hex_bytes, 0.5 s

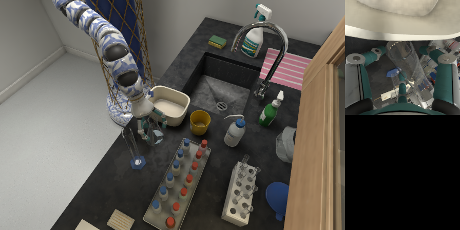R -80 690 414, 30 89 -33, 61 -45 -65, 82, tips 0 -49 147, 42 24 147, -42 24 147. Camera 1656, 1 82 58, 100 -1 0

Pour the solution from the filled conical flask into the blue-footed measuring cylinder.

7FD7EE8238008008006EE8008208047E47F280081C7F2800
